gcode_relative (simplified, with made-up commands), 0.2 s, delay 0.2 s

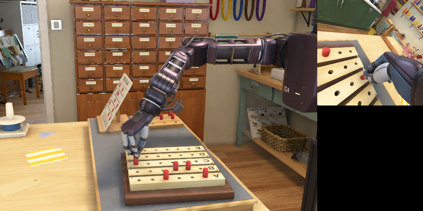R 599 64 109, 1 0 -100, 87 49 1, 0, tips 12 35 104, 20 40 105, 5 40 104, -8 35 50, -18 34 46. Base. Camera 683 906 480, -16 -95 -27, -99 16 2

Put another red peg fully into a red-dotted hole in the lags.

G91 G1 X-2.9 Y-16.6 Z17.8 A0.3 B0.2 C-2.0 S0.0
M100 (thumb) -0.8 -4.4 1.3
M100 (index) 1.2 4.4 1.1
M100 (middle) 0.3 5.3 1.6
M100 (ring) 0.0 -0.1 1.1
M100 (little) -0.2 -0.1 1.1
